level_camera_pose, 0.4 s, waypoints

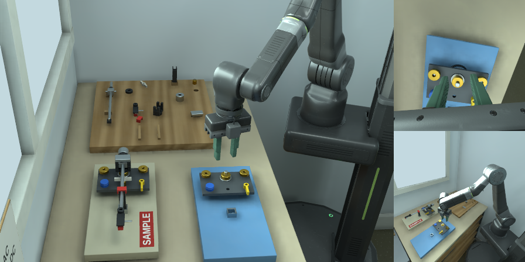R 106 770 1060, 0 100 1, 94 -1 35, 36. Base. Camera 888, 2 55 83, 100 -4 0
R526693515500600501594499535036 B500500500

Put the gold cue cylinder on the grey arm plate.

R521694552501600501594499535030
